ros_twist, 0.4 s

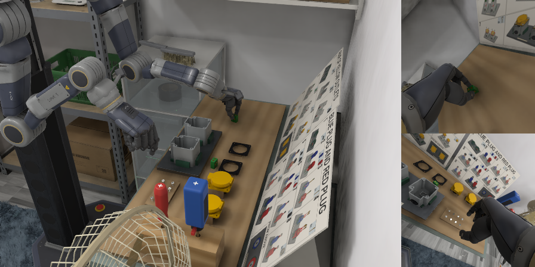R 399 -185 162, 0 0 -100, 100 -1 0, 26, tips 15 18 124, 15 75 125, 6 43 74, -10 41 66, -21 39 60. L 542 257 43, 6 16 -98, -33 -93 -17, 3, tips 15 -33 124, 16 -58 125, 7 -44 64, -10 -41 57, -22 -41 51. Base. Camera 806 -897 743, -27 79 -55, 95 31 -1

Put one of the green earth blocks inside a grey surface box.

right_twist: {linear: {x: 0.000, y: 0.000, z: 0.000}, angular: {x: 0.00, y: 0.00, z: 0.00}}
right_gripper: {position: 0.026}
right_thumb: {thumb_x: 0.000, thumb_y: 0.000, thumb_z: 0.000}
right_index: {index_x: 0.000, index_y: 0.000, index_z: 0.000}
right_middle: {middle_x: 0.000, middle_y: 0.000, middle_z: 0.000}
right_ring: {ring_x: 0.000, ring_y: 0.000, ring_z: 0.000}
right_little: {little_x: 0.000, little_y: 0.000, little_z: 0.000}
left_twist: {linear: {x: -0.017, y: -0.037, z: 0.152}, angular: {x: 0.00, y: 0.00, z: -0.29}}
left_gripper: {position: 0.000}
left_thumb: {thumb_x: 0.000, thumb_y: 0.000, thumb_z: 0.000}
left_index: {index_x: 0.000, index_y: 0.000, index_z: 0.000}
left_middle: {middle_x: 0.000, middle_y: -0.003, middle_z: -0.004}
left_ring: {ring_x: 0.001, ring_y: -0.006, ring_z: -0.004}
left_little: {little_x: -0.001, little_y: -0.002, little_z: -0.002}
cmd_vel: {linear: {x: 0.000, y: 0.000}, angular: {z: 0.000}}
